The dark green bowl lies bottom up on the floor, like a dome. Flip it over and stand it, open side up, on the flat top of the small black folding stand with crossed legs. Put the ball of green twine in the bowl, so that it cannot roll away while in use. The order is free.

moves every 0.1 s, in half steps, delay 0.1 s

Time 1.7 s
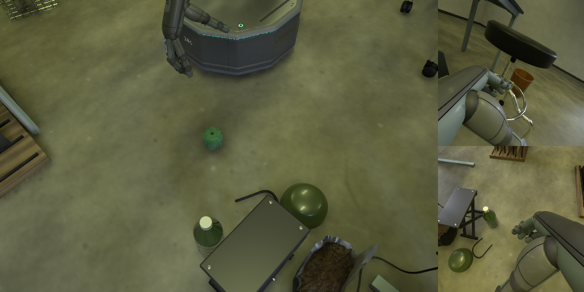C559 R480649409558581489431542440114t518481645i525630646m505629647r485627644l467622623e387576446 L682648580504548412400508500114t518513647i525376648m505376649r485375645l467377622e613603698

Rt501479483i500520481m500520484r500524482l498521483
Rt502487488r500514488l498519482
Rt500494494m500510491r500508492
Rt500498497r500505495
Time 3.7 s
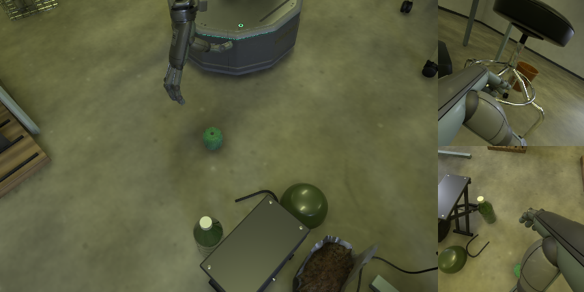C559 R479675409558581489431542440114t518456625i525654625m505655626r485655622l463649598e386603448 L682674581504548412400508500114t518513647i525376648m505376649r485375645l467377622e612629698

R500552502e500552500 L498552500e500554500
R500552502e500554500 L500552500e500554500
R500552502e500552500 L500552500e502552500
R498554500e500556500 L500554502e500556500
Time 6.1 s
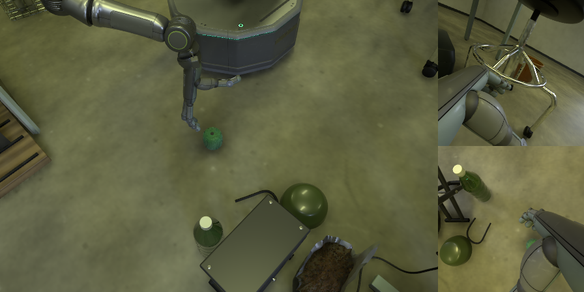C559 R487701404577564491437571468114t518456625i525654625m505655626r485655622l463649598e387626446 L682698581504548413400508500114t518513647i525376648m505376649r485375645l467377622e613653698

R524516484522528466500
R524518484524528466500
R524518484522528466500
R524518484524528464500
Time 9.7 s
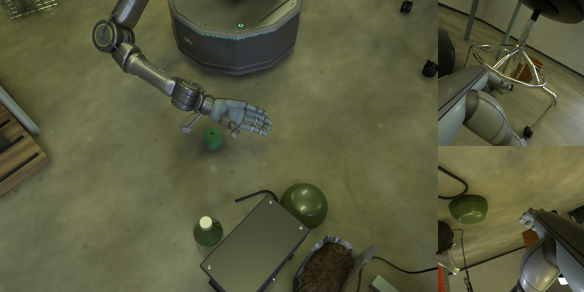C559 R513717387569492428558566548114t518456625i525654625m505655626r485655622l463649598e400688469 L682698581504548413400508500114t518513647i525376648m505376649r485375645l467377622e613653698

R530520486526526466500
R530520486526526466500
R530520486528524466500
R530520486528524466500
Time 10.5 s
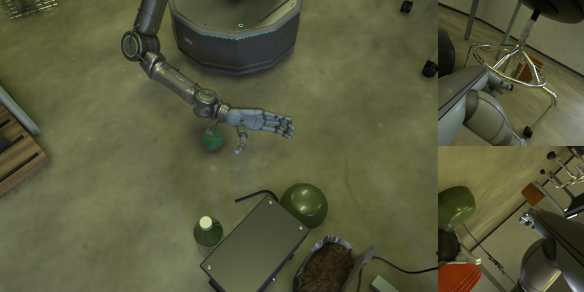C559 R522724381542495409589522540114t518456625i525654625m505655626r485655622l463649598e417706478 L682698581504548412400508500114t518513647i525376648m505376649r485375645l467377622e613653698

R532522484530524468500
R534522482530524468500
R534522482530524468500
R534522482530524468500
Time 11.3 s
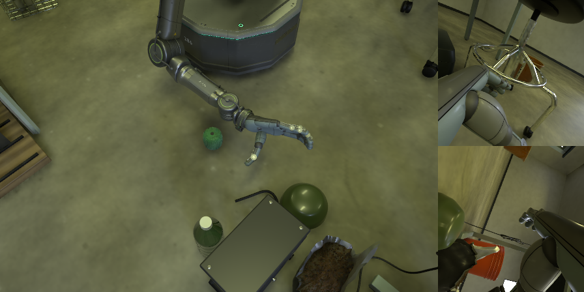C559 R531732375519516403597481516114t518456625i525654625m505655626r485655622l463649598e437716482 L682698581504548412400508500114t518513647i525376648m505376649r485375645l467377622e613653698

R520512488520514484500
R518512488518512484500
R522516486524514482500
R528520482528518478500
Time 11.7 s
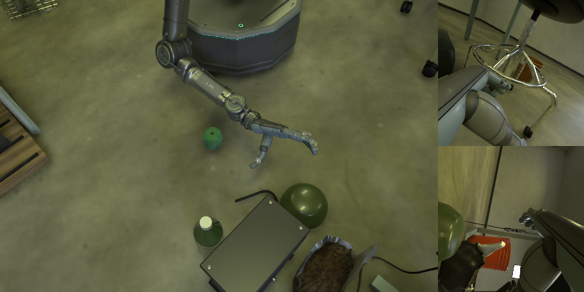C559 R535736372513527405594467503114t518456625i525654625m505655626r485655622l463649598e444718482 L682698581504548412400508500114t518513647i525376648m505376649r485375645l467377622e613653698

R532524478534520476500
R534528478536522474500
R534526476536522474500
R534526476538524476500
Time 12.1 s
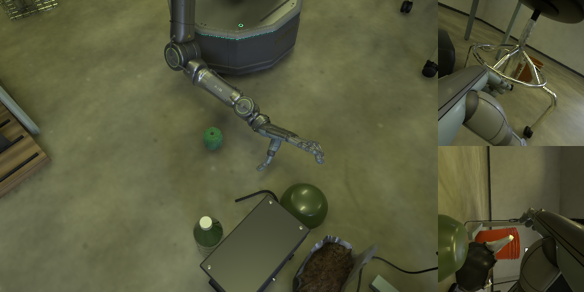C559 R539740369507541409589457488114t518456625i525654625m505655626r485655622l463649598e452719480 L682698581504548412400508500114t518513647i525376648m505376649r485375645l467377622e613653698

R532526476538524476500
R532526476538522478500
R530528476540522478500
R530526476540522480500
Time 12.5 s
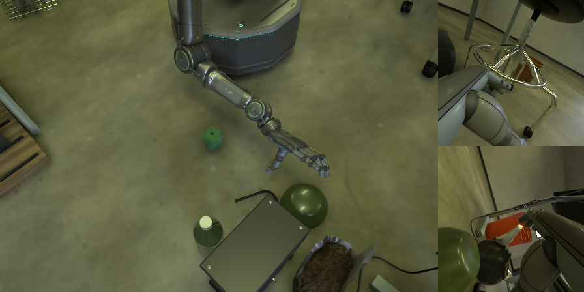C559 R545746365503561421579450464114t518456625i525654625m505655626r485655622l463649598e461719476 L682698581504548412400508500114t518513647i525376648m505376649r485375645l467377622e613653698

R530526476540522480500
R528526478540522482500
R526524478542522484500
R524522478542522486500
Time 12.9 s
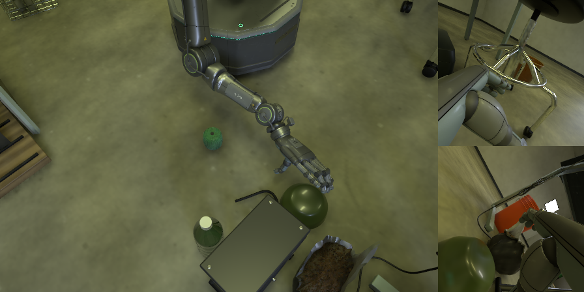C559 R549752362501577436567452443114t518456625i525654625m505655626r485655622l463649598e469717470 L682698581504548412400508500114t518513647i525376648m505376649r485375645l467377622e613653698

R522522478542524486500
R520522480542524488500
R518520482544524490500
R514518482544522490500
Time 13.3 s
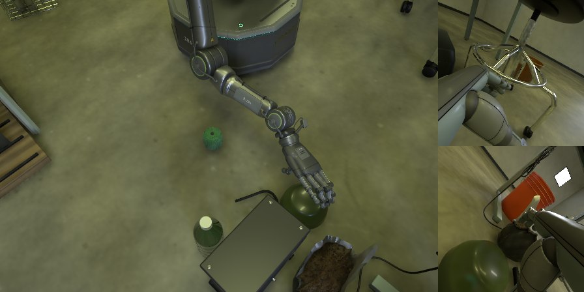C559 R553756359500590457555464425114t518456625i525654625m505655626r485655622l463649598e476713463 L682698581504548412400508500114t518513647i525376648m505376649r485375645l467377622e613653699

R512516484544522492500
R510516484544524494500
R508514488542524496500
R506512488538522498500
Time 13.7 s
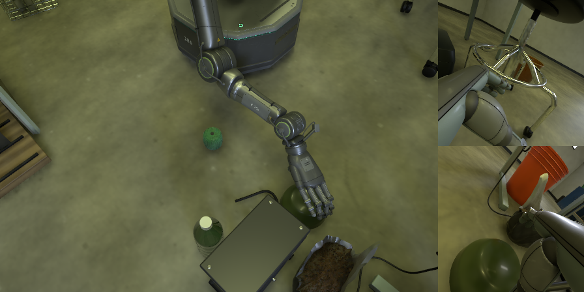C559 R555760358500598481543483411114t518456625i525654625m505655626r485655622l463649598e483706454 L682698581504548412400508500114t518513647i525376648m505376649r485375645l467377622e613653699

R502508492532518498500
R502504494524514500500
hold
hold
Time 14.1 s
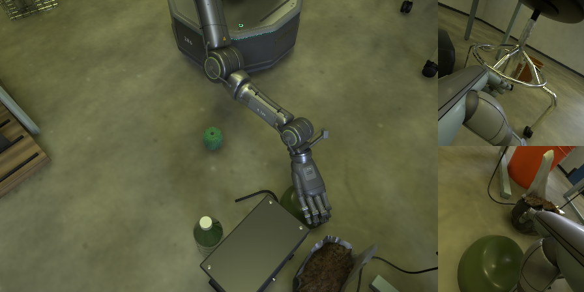C559 R556762357500600499533499406114t518456625i525654625m505655626r485655622l463649598e489700446 L682698581504548412400508500114t518513647i525376648m505376649r485375645l467377622e613653699

hold
hold
R498506500
R498514500
R498530502
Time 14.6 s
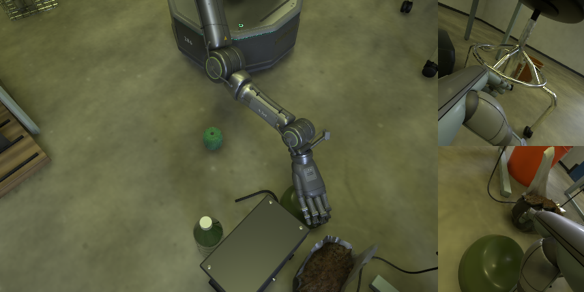C559 R556762357500600500532500405114t518456625i525654625m505655626r485655622l463649598e490699445 L682698581504548412400508500114t518513647i525376648m505376649r485375645l467377622e613653699

R498542502
R498550502
R496554502
R498550502
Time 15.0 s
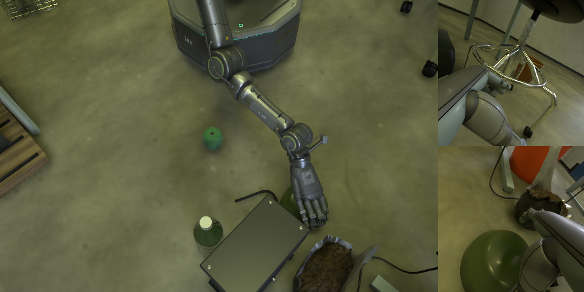C559 R555769357500600500532500405114t518456625i525654625m505655626r485655622l463649598e491699446 L682698581504548412400508500114t518513647i525376648m505376649r485375645l467377622e613653699

R498544502
R498532502
R498522502
hold
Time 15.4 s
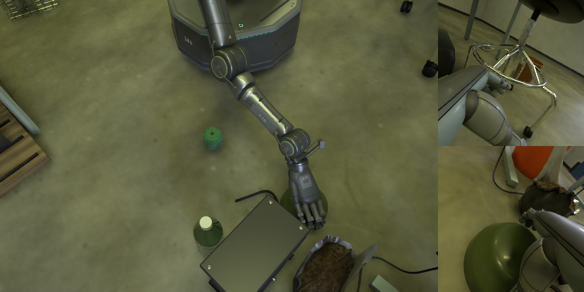C559 R555776358500600500532500405114t518456625i525654625m505655626r485655622l463649598e494698446 L682698581504548412400508500114t518513647i525376648m505376649r485375645l467377622e613653699

R500504500
hold
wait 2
Rt500504503i500496504m500496504r500496504l501497504
Rt500507507i500493507m500493507r500493507l502494508
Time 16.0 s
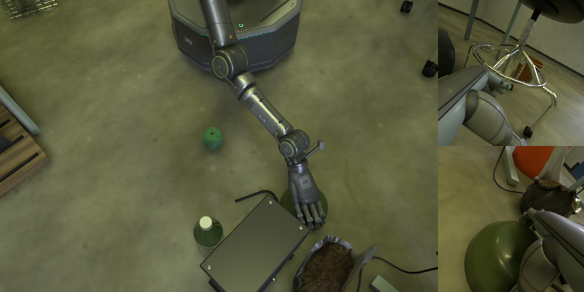C559 R555778358500600500532500405114t518456625i525654625m505655626r485655622l463649598e495698446 L682698581504548412400508500114t518513647i525376648m505376649r485375645l467377622e613653699

Rt500510509i500490509m500490509r500490509l503491510
Rt500511509i500489509m500489509r500489509l502490510
Rt500511508i500489509m500489509r500489509l501490509
Rt500509506i500500499m500500499r500489508l500490508
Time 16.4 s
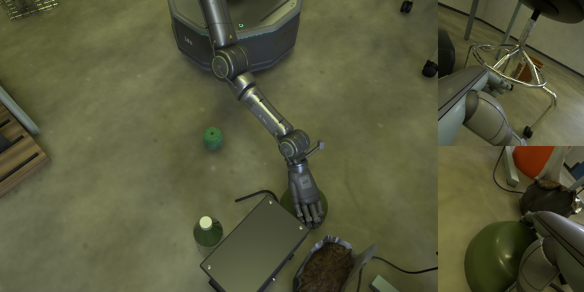C559 R555778358500600500532500405114t518464633i525646633m505647634r485647630l466642607e495698446 L682698581504548412400508500114t518513647i525376648m505376649r485375645l467377622e613653699

Rt500505503i500500499m500500499r500492506l500495505
Rt500506503i500491503m500494501r500498501l500500501
Rt501517506i500483508m500489504r500496501
Rt502529509i499478509m500487504
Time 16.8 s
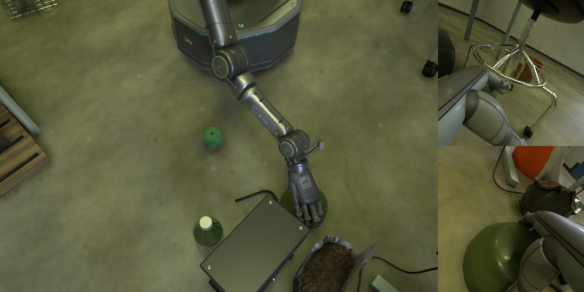C559 R555777358500600499532500405114t518475640i525642636m504643637r485636638l466633616e495698446 L682698581504548412400508500114t518513647i525376648m505376649r485375645l467377622e613653699

Rt502528508r500496502
Rt501533508i499477508m500486505l500499501
Rt500535507i500476509r501497501l500497502
R498504500502500500500t499535506m501486505r501496501l500497502
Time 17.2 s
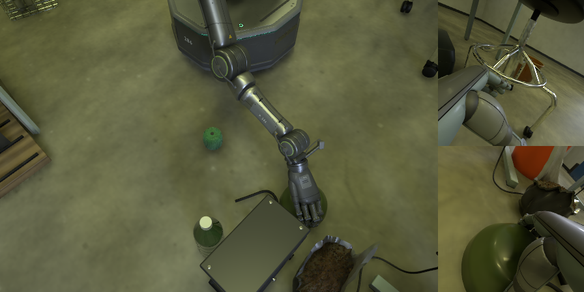C559 R555777358500600499532499405114t520478642i525638639m504639639r485633639l466632616e495698446 L682698581504548412400508500114t518513647i525376648m505376649r485375645l467377622e613653698

hold
R498504502
hold
Rt499537508i499478507r500498501
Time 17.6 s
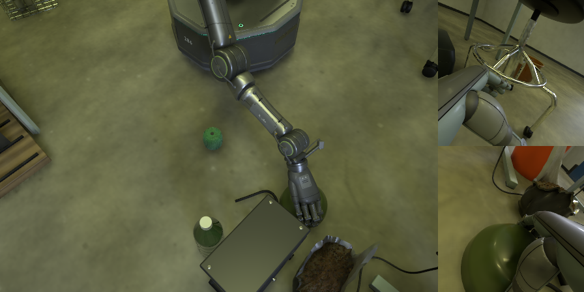C559 R555777357501600498532498405114t519477641i525637640m505638641r485632640l467629618e494699447 L682698581504548412400508500114t518513647i525376648m505376649r485375645l467377622e613653699

hold
R500500502
R498494502t501539507i500480506m500489503r501497501
R500482502
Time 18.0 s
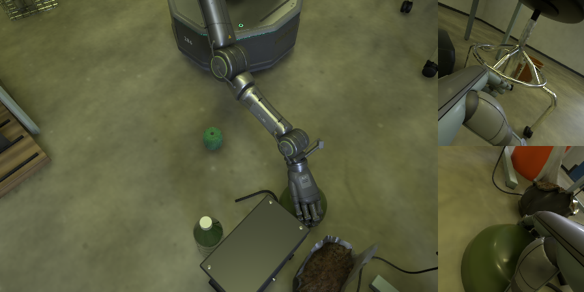C559 R555777358501600498532498405114t518477641i525637641m505637641r485632640l467629618e494699447 L682698581504548412400508500114t518513647i525376648m505376649r485375645l467377622e613653699

R500468500500498504500
R502444498494494510500
R502422498486492516500
R502398500480488522500
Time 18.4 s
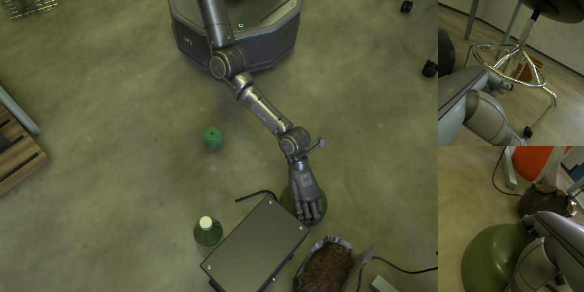C559 R555774358500600499533499406114t519477641i525637641m505638641r485632640l467629618e493700447 L682698581504548412400508500114t518513647i525376648m505376649r485375645l467377622e613653698

R502382500474486528500
R500370498472484532500
R498364496472486532500
R496360492472486532500
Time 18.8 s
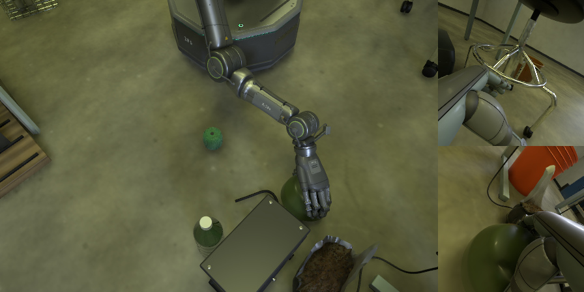C559 R555756357485598484541492409114t519477641i526637641m505638641r485632640l467629618e491702449 L682698581504548412400508500114t518513647i525376648m505376649r485375645l467377622e613653699

R492360488474486534500t500539507i499481506r500496502
R488362482474488534500
R484364478474488534500
R480366472474490534500t499540507r500494502
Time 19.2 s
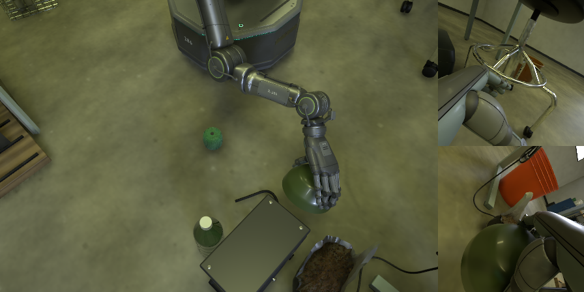C559 R553733355470590468550486414114t519477641i525637640m505638641r485632640l467629618e492701449 L682698581504548412400508500114t518513647i525376648m505376649r485375645l467377622e613653699

R474370468476490534500
R468374460476492536500
R460380454476492536500
R452388448476492536500
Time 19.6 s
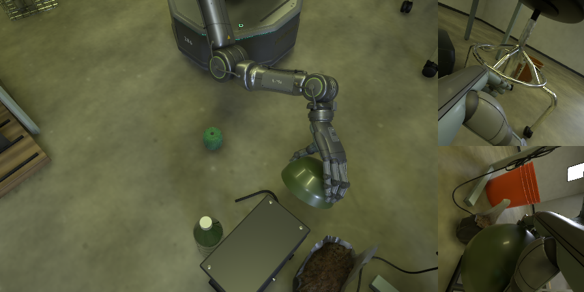C559 R548712349456577454558485420114t519477641i525637640m505638641r485632641l467629618e493698445 L682698581504548412400508500114t518513647i525376648m505376649r485375645l467377622e613653699

R446394440476492536500
R438406432476494538500
R430420424476496538500
R422436418478496538500t498541507i499482506m500489502r501494502
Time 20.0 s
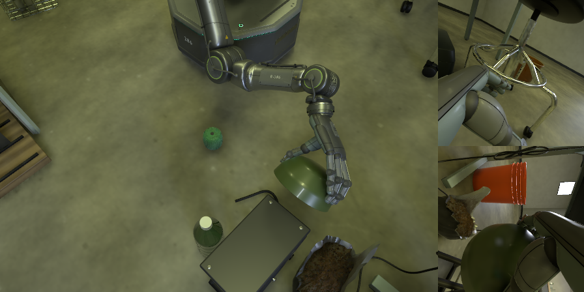C559 R539694339444559442564487424114t520477641i525637640m505638641r485632641l467629618e491692438 L682698581504548412400508500114t518513647i525376648m505376649r485375645l467377622e613653699

R416448412478496536500
R409466409480496534500
R407482405480498532500
R405498405482498530500
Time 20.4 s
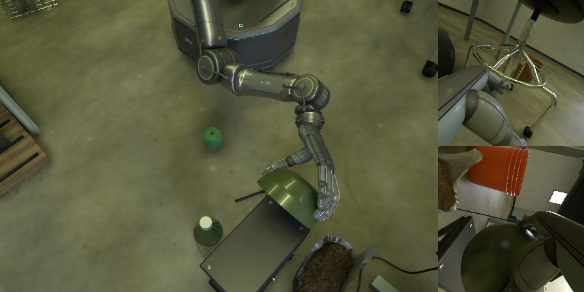C559 R526684324434539435568493427114t520478642i525638640m505638641r485632641l467629618e484687432 L682698581504548412400508500114t518513647i525376648m505376649r485375645l467377622e613653699

R403510405482498530500t497542507i499482506r501493502
R405520409484498528500
R414528414486498524500
R432526430490498518500
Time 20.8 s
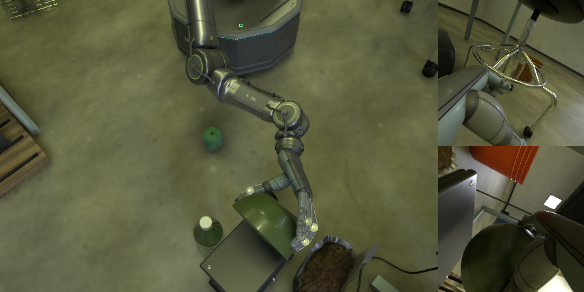C559 R510684308429520432569497428114t519478642i525638640m505638641r485632641l467629618e477683428 L682698581504548413400508500114t518513647i525376648m505376649r485375645l467377622e613653699

R450520450494498512500
R470512472
R486506488498500502500
hold
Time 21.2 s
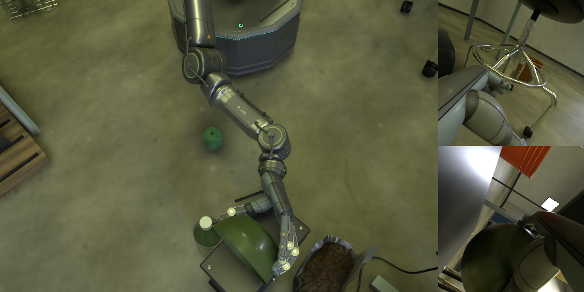C559 R501687299428511431569500428114t519478642i525638640m505638641r485632641l467629618e476679426 L682698581504548413400508500114t518513647i525376648m505376649r485375645l467377622e613653699

Rt496543507i499483506m500490502
hold
hold
R500500502
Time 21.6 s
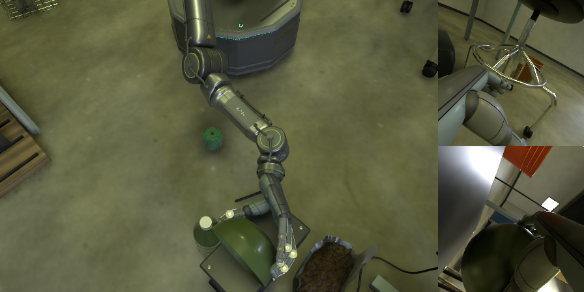C559 R500688298428510431569500428114t519479642i525639640m505639640r485633640l467629618e476679426 L682698581504548413400508500114t518513647i525376648m505376649r485375645l467377622e613653699

R500506502500498500500
R500514500
R500520500500496500500
R500522500
R500520500
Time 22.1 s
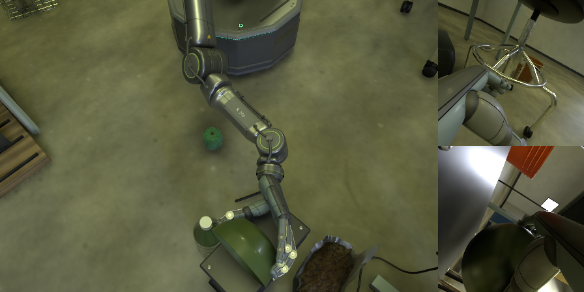C559 R500690298429510430570500429114t518479642i525639640m505639640r485633640l467629618e476680426 L682698581504548413400508500114t518513647i525376648m505376649r485375645l467377622e613653699

R498514500500498498500
Rt500537508i499487505m500492502r501493502
Rt500510504i500496502m500497501r501497501
R498504500502500500500t502500500i501500500m501500500r501500500
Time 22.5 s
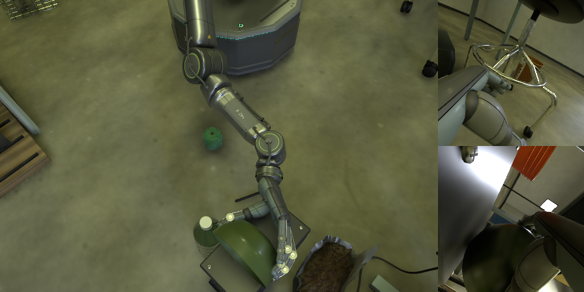C559 R500692298430510429571500429114t516479642i525639640m505640640r485633640l467629618e476681426 L682698581504548412400508500114t518513647i525376648m505376649r485375645l467377622e613653699

Rt502499499i500500499m500500499l500501499
Rt501500499i500501499m500501499r500501499l500502499
Rt499500500i500501499m500501499r500501499
Rt502498498i500503497m500503497r500503498l500503498
